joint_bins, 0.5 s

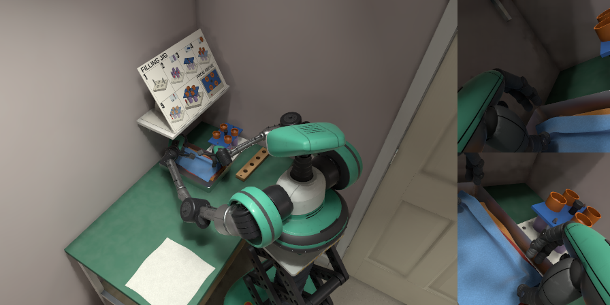R joints 91 14 -102 93 37 -93 128, 558 4 76, 27 7 -96, 75 -64 16, 37, tips 15 21 124, 24 73 125, 6 73 126, -10 40 66, -21 39 59. L joints 59 16 -35 50 86 -37 -52, 733 70 78, 36 -40 -84, -64 55 -53, 37, tips 15 -21 124, 24 -72 125, 6 -73 125, -10 -40 66, -21 -39 59. Torso joints 241. Base. Camera -399 658 1273, 56 -44 -70, -61 -80 1

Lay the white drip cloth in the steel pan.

130 103 134 119 138 113 128 98 128 128 128 128 128 128 128 128 128 128 128 128 128 128 128 115 164 125 170 134 121 148 99 128 128 128 128 128 128 128 128 128 128 128 128 128 128 128 128 128 128 128
